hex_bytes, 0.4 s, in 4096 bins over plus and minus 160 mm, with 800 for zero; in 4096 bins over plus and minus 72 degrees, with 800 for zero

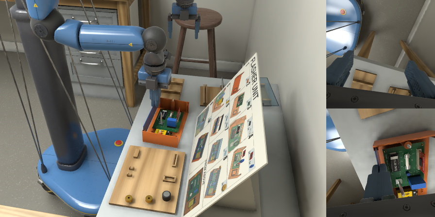R -26 634 840, 0 100 -1, 97 -1 -26, 1. L 81 558 1188, 0 100 0, 100 0 -5, 94. Base. Camera 695, 0 62 79, 100 0 0

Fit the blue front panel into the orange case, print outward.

8017FF873800800800FFF800800800800800800002800800800
